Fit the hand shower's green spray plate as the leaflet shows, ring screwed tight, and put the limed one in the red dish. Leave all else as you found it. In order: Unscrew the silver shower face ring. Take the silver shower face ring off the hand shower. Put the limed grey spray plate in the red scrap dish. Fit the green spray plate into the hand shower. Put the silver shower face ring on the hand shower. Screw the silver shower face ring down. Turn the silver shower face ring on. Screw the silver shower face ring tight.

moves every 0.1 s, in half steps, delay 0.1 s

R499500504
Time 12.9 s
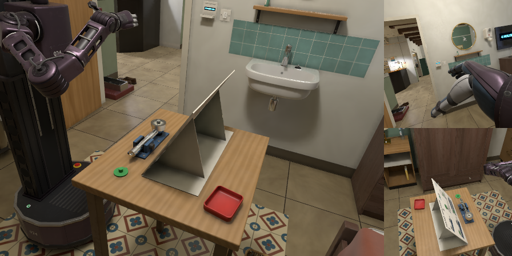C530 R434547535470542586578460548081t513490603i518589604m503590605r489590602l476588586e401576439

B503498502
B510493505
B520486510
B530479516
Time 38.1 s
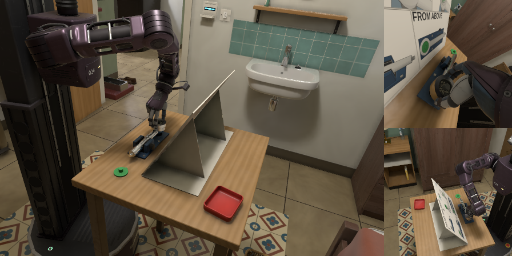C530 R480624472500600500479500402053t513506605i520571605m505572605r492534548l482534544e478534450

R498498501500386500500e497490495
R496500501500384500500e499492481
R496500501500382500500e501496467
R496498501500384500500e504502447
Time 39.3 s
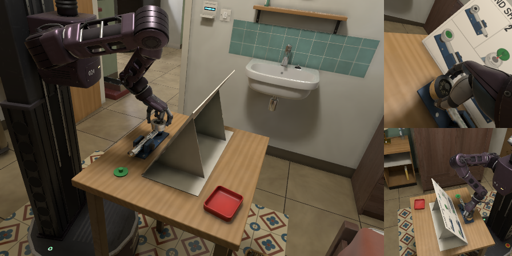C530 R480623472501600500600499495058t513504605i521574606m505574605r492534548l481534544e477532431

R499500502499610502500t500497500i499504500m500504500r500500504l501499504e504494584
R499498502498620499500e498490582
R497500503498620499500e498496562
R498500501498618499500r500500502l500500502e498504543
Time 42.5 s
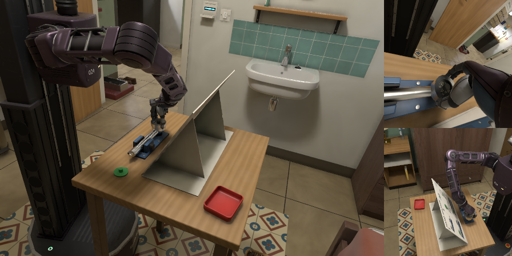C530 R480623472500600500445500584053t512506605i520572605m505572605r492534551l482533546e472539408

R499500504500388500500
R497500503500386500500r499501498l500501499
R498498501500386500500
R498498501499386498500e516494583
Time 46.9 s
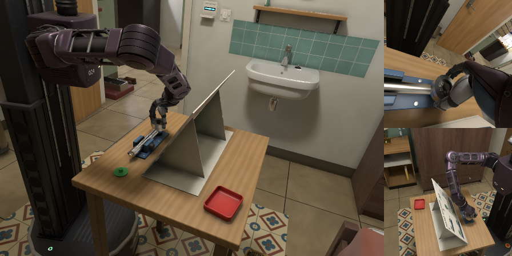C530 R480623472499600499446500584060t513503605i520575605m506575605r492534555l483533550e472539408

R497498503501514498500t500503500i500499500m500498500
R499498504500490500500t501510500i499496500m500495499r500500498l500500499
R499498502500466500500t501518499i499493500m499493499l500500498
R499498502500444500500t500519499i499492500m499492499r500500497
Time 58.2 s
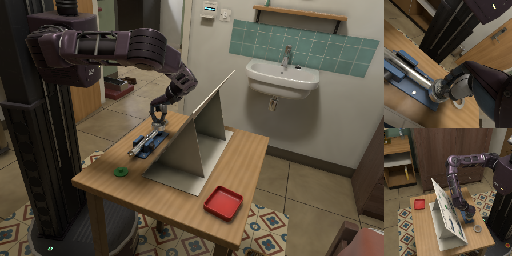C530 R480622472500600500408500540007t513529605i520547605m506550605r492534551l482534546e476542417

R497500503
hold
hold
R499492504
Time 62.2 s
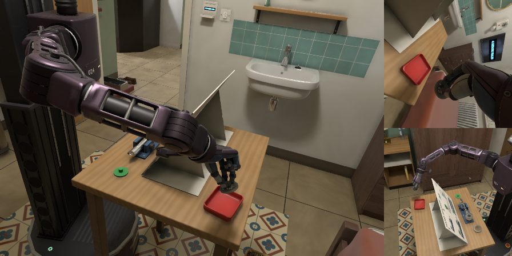C530 R532604369539590478560493580006t513530605i521546606m505550606r491536548l482535544e440549373

R535526530522528518500
R525528536520530518500
R517530542519530520500
R508536546519528522500i498496498
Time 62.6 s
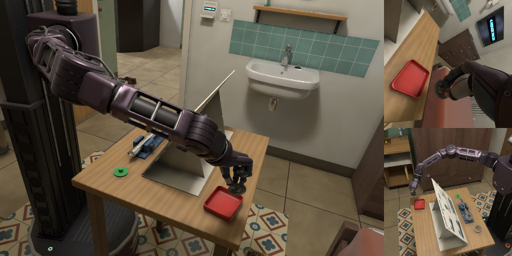C530 R537610375525596485574492567006t513530605i521546606m505550606r491536548l482535544e448550378

R502540546519526522500
R496546545519524522500
R493552540517520521500t500507498i499497499
R494548528512512518500t500506498i500498499m500495498r500500501
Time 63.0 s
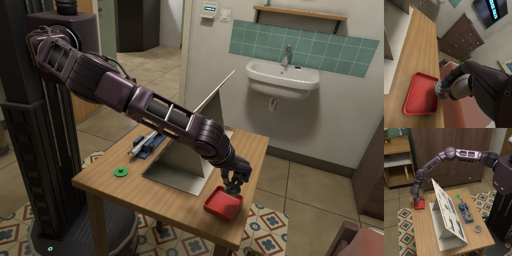C530 R537619384507600495586496552006t513529605i520546605m505550605r491536548l482535544e454551382

R496536513508506510500r500499501
R498518508503502505500l500499501
Re496516499
R498498501500500500500
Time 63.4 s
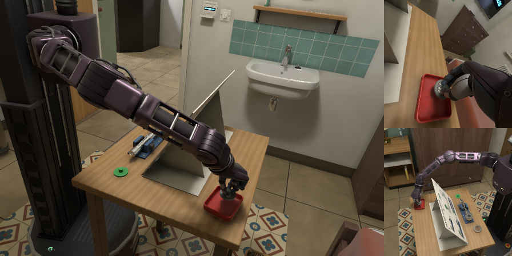C530 R537625387500600500588500548006t513529605i520546605m505549605r491535549l482534545e457555385

hold
hold
hold
R498504501
R497514497t500507498
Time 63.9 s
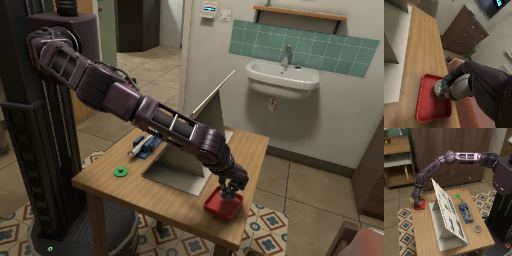C530 R536625386500600500588500548006t513529605i520546605m505549605r491535549l482534545e457557385

R497528495i499497499
R495536495
R497532497
R498522499t500506498i499498499m500496498
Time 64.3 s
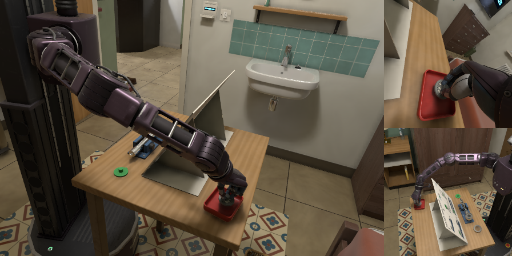C530 R536630385500600500588500548006t513529605i520546605m505549605r491535549l482534545e457561386

Rt500502500i500499500m500499500
Rt500499500i500501500m500501500
Rt500497500i500503500m500503500
Rt500496500i500504500m500504500
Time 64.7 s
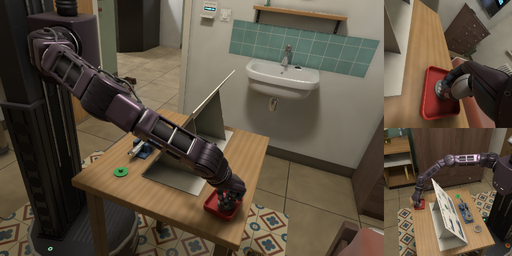C530 R536634385500600500588500548008t513528605i520547605m505550606r491535549l482534545e458563386

hold
Ri500504500m500502500r500500502l500500501
Rt500500499r500500503l500500502
Rr500500503l500500503
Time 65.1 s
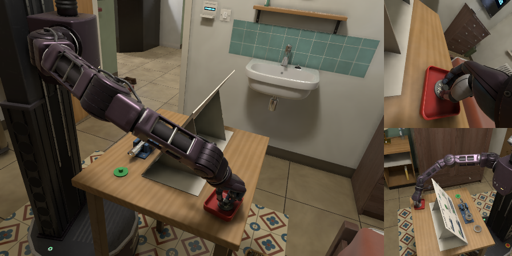C530 R536633385500600500588500548016t512524605i520552605m505554606r491535550l481534546e458563386

Ri500501500r500500503
hold
Rt500500501l501500501
Rr500500501
hold
R497492503t500494500i500506500m500506500l500500501
R497480503497500495500r500499501
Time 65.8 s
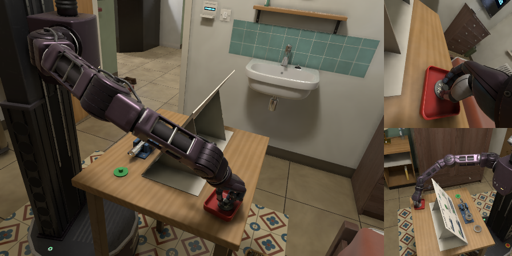C530 R536633385500600500588500548016t512525605i520553605m505554606r491535554l482534549e458563386

R494458498494498490500
R488436492489496480500l500499501
R479428486487492473500i500501500
R469436483484488469500
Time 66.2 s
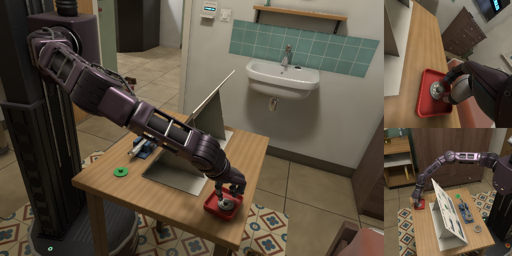C530 R536626384507600496587496549028t512519605i520559605m505560606r491534555l482533550e453557381

R462450481482486468500l501500500
R458462480482486468500
R451470480482484468500
R441478482484482469500
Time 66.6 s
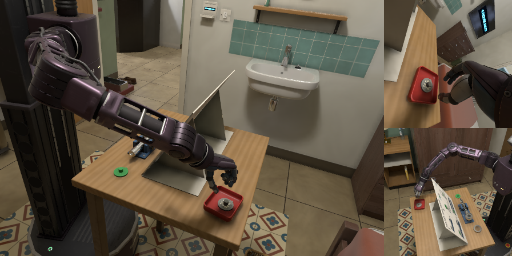C530 R529616379530594486580484557028t512519605i520559605m505560606r491534555l482533550e439551372

R426482484482482468500
R410484490481484470500
R396484500482486476500
R388486515486488484500
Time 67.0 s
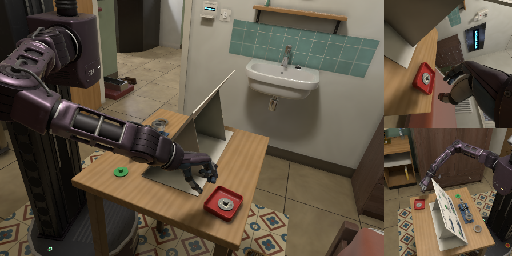C530 R516611375552583479568475569028t512519605i520559605m505560606r491534555l482533550e418555365

R387486527490492491500
R388490538492494498500
R390494546497496503500
R394498554501496511500
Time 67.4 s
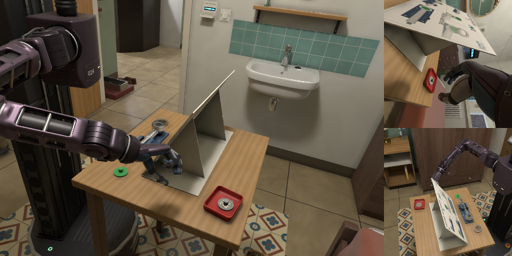C530 R494609379560576475561476575028t512519605i520559605m505560606r491534555l482533550e392558364

R402502562505494518500
R411508569507490527500
R425514571512488532500
R440518568513486537500
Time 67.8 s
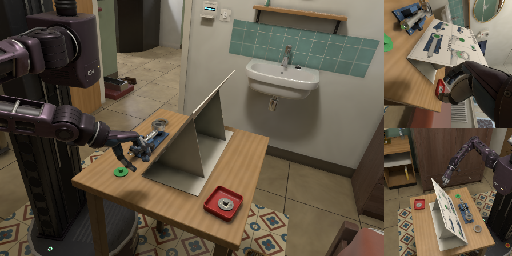C530 R471609392551584480560482578028t512519605i520559605m505560606r491534555l482533550e373557370

R453522564512484539500e509498496
R465526561512482539500
R472532557512482539500
R479538552510484538500
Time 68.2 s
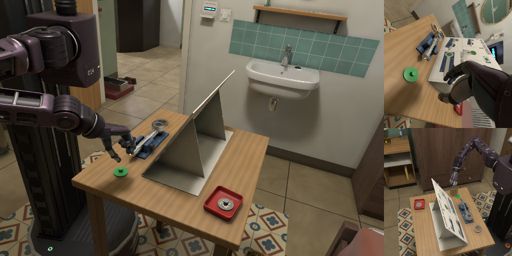C530 R461613403533594490555489582028t512519605i520559605m505560606r491534555l482533550e375556369

R486544544507484535500
R490550537506486533500
R495550526505488528500
R498542516503494519500
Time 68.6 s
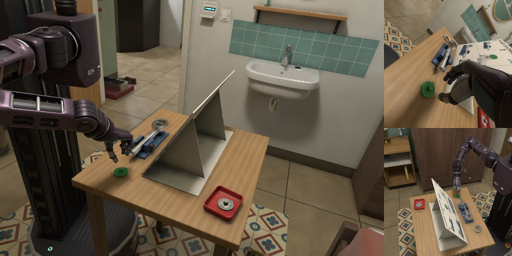C530 R457622412510599498548497588028t512519605i520559605m505560606r491534555l482533550e388556365

R500526506501498511500
R499512504501498504500
hold
hold
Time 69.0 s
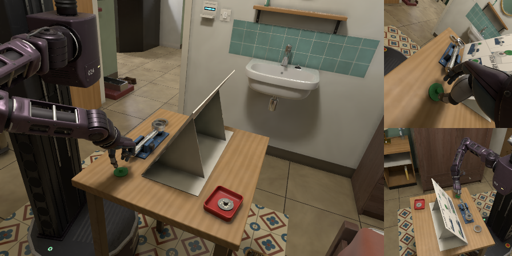C530 R456628414500600500545500589028t512519605i520559605m505560606r491534555l482533550e395557364

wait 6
R504500501
hold
hold
hold
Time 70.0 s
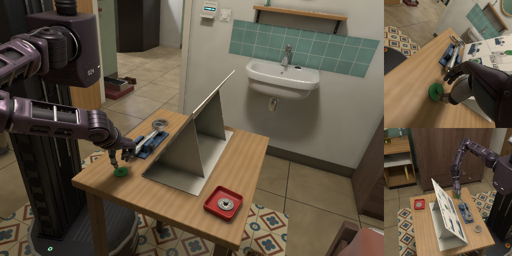C530 R457628413500600500545500589028t512519605i520559605m505560606r491534555l482533550e396557364

R499512502t500501500i500499500m500499500
R498526499t501506499i500498500m500497499r500500499l500500499
R500532500t500503500i500497500m500497500r501500500l500500499
R499528502t500505499i500499500m500498499
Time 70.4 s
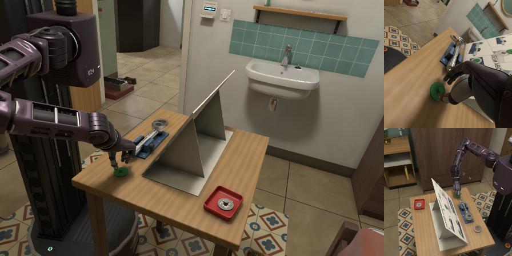C530 R457632413500600500545500590024t513522604i520558605m505558605r491534555l482533550e397558364

R499516502t500499500m500501500r500500501l500500501
Rt500499500i500499500m500499500l500500501
Ri500499500
Rt500503500i500496500m500496500
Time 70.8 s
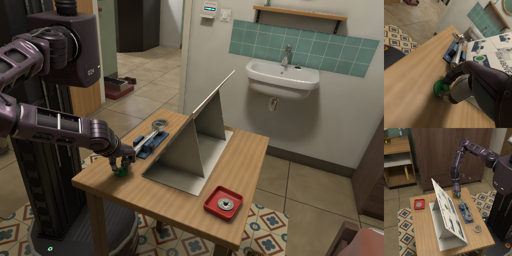C530 R457635413500600500545500590022t513523604i520557605m505558605r492534556l482533550e398558364

Ri500496500m500495500
Rt500504500i500496500m500495500
Rt500503500i500495500m500495500
Rt500503500i500495500m500495500
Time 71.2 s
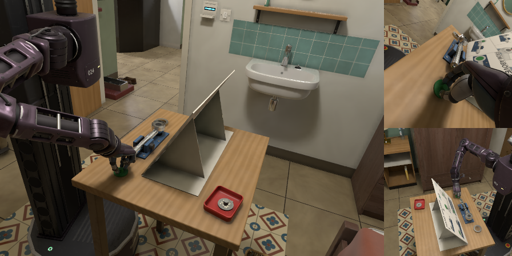C530 R457635413500600500545500590015t513525604i520553605m505553605r492534556l482533550e398558364

Rt500503500i500495500m500495500
Rt500503500i500495500m500495500
Rt500499500i500495500m500500499
Rt500503499i499499499m500498499r500500499
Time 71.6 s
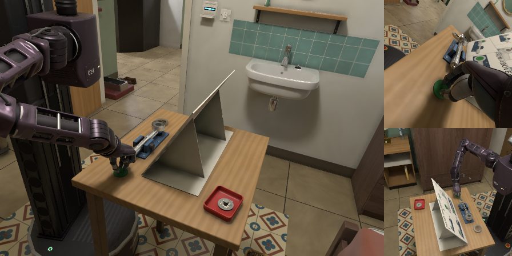C530 R457634413500600500545500590008t513527605i520548606m505548606r492534556l482533550e398558364

Rt501509497i499498498m500497498r500500498l500500498
Rt501508498i499500499m500497499r500500497l501500498
Rt500506498i499498499
Rt500505499r500500498l501500498
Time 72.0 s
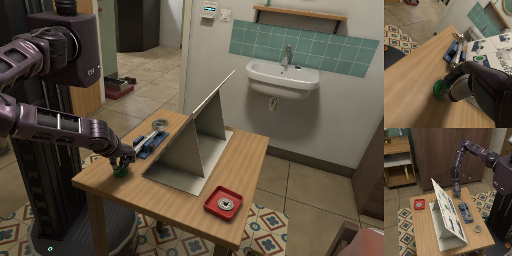C530 R457635413500600500545500589007t513528604i520548605m505548605r492534554l482533549e398558364

Rr500500498l500500498
hold
hold
R501490502497498497500r500501499l500501499
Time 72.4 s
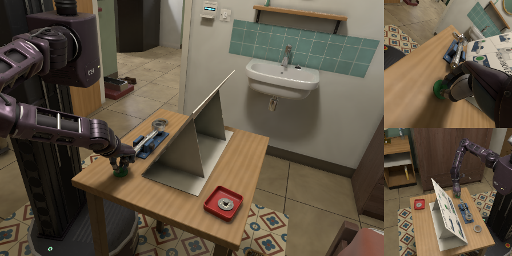C530 R457635413500600500545500590008t513528604i520548605m505548605r492534552l482533547e398558364

R501480502494496492500m500497499
R505468505490490485500r500501499l500501499
R509460507487484480500t500506498r500501499
R514460508486480475500r500501498l500500499
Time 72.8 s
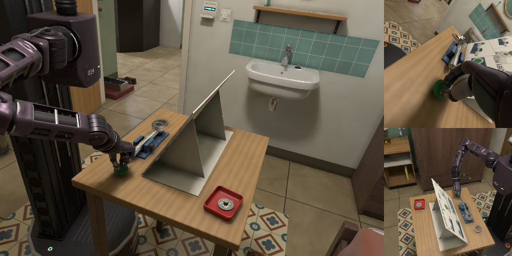C530 R457631413506600496542501591008t513528604i520548605m505548605r492534551l482534546e396557364

R516464509487476473500
R520470510487474472500i500497499m499496498
R520474510487474472500
R522478512489472472500t500506498
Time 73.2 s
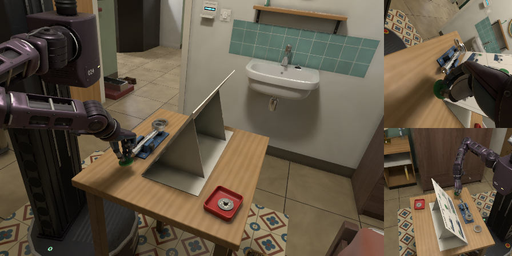C530 R461624414525596490527503596007t513528604i520548605m505548605r492535549l482534545e393556364

R522480512491472473500t500507498l500501499
R523480515493472473500
R525482515493470473500
R524482517493470473500
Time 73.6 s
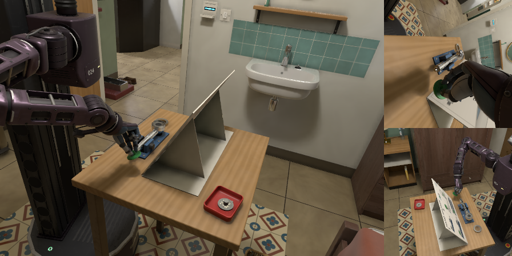C530 R466619416545589490509506599007t513528604i520548605m505547605r492535549l482535544e394556364

R526482518495470472500
R525482521499470473500
R526482526499468475500
R526480532499468475500
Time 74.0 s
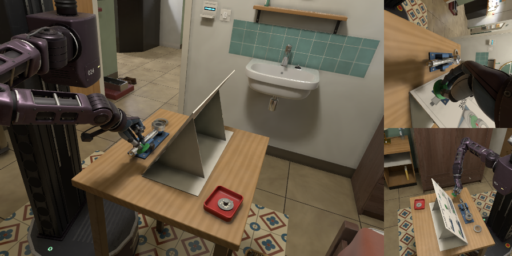C530 R471615420562578499489509599007t513528604i520548605m505547605r492535549l482535544e396556364

R529476539501468475500
R527470551500466479500
R528464566497464482500
R525458582493464488500e584492504
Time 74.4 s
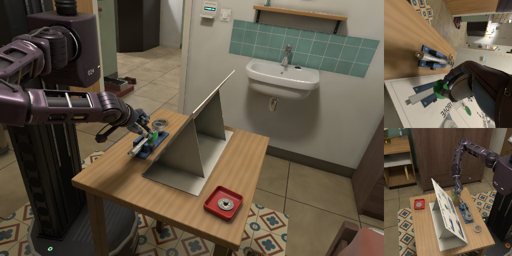C530 R477610428573567515469513594007t513528604i520548605m505547605r492535549l482535544e404557363

R522454595492464492500e603482512
R516456600485464500500
R510462598481466507500
R507470589478468511500
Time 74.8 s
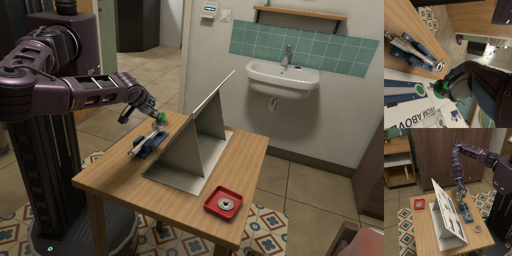C530 R482600449569566530444522580007t513528604i520548605m505547605r492535549l482535544e430552368

R502476577477472515500
R500484562477472516500t499506498r500500499
R500492552476474518500e583464560
R499500541478474521500
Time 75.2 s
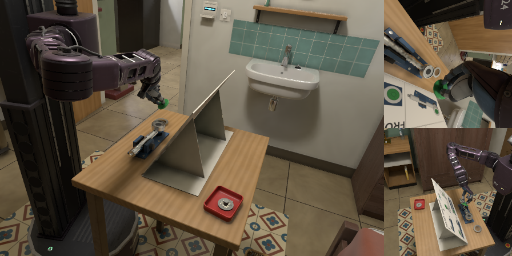C530 R482596462558575532429527565007t513528604i520548605m505547605r492535549l482535544e446547376

R499506535477474523500
R498512529477476523500
R497518524477478525500
R499524520477480525500
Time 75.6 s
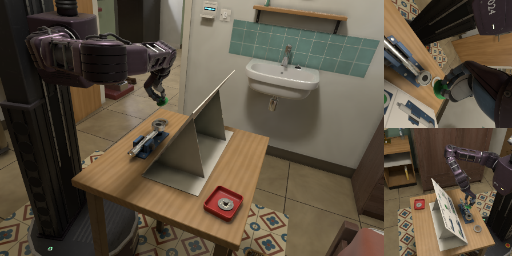C530 R481598469540588527415524547007t512528604i520548605m505547605r492535548l482535544e460543389

R500528516476480527500
R498538514476482527500e545510564
R497546512476484527500e541500569
R498556508476486527500e538494575
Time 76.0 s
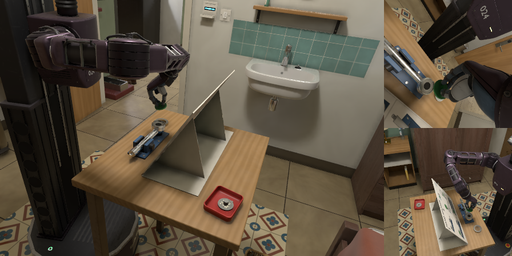C530 R480604472519597516406514531007t512528604i520548605m505547605r492535548l482535544e470544402

R498562506477490525500e534502574
R501554504483494518500e525504561
R499540504489496509500e515508537
R499520502495498503500e507508519
